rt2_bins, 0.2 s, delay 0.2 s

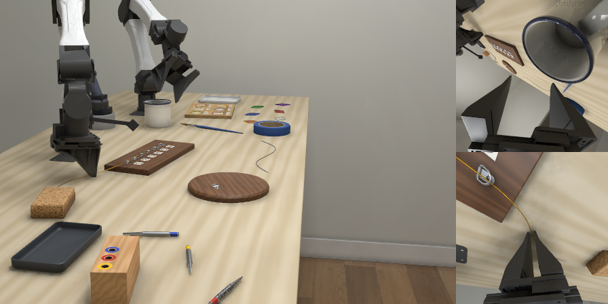R 189 -503 12, -6 -5 -100, 63 -78 0, 10. L 215 37 109, 33 -73 -60, 52 67 -52, 75. Camera 753 -1812 432, -18 95 -26, 98 19 1

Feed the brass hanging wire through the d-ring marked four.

0 128 129 128 128 128 127 255 128 128 128 128 128 128 0
